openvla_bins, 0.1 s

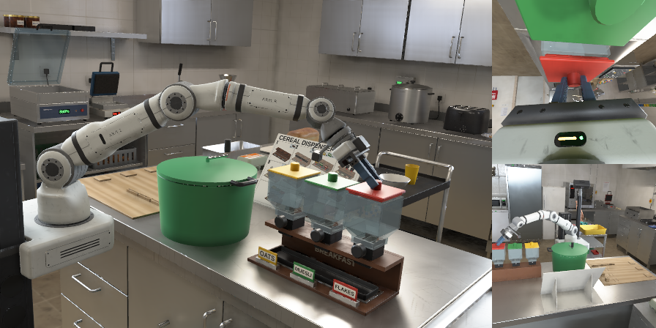R 324 44 1257, 59 79 -18, 51 -19 84, 25. Base. Camera 641, 5 -97 -25

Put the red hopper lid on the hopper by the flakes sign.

127 131 129 128 128 128 1 128 128 128
